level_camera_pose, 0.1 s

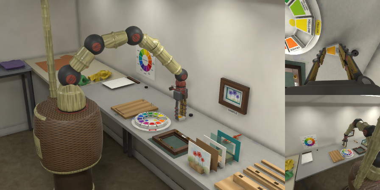R 243 991 2039, 1 100 0, 69 0 72, 47. Base. Camera 1846, 0 38 92, 100 0 0
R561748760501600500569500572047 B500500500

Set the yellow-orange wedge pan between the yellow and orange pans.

R561748760500600500569500572039
